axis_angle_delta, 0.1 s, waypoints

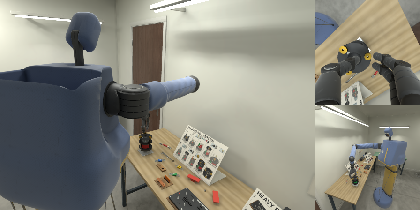R 779 -80 1058, 5 0 -100, 100 4 5, 35, tips 0 -33 179, 15 25 178, -15 24 178. Base. Camera -627 -501 1780, 92 21 -32, 23 -97 3

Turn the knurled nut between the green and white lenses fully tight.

position: 0.1 0.0 0.6; rotation: -0.19 0.03 0.98 0.6; gripper: 3.0; thumb: 0.0 0.6 -0.2; index: 0.0 0.0 0.0; middle: 0.0 0.0 -0.1
base: 0.0 0.0 0.0
